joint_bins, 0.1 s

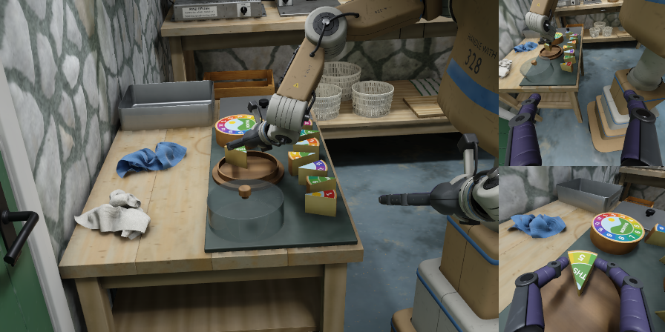R joints 80 10 -135 61 -83 -35 -43, 491 -449 89, 34 -79 -50, -92 -39 -1, 40, tips 0 -29 146, 0 27 146. L joints 40 63 -36 124 -62 26 140, 290 159 248, -7 -86 -51, -99 11 -4, 126, tips 0 75 146, 0 -74 147. Torso joints 556. Base. Camera 701 813 707, -16 -87 -47, -98 20 -4

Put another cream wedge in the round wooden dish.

140 140 126 164 129 119 135 83 128 127 129 128 130 128 128 128 128 128 128 128 128 255 128 128 128 128 128 128 127 128 128 128
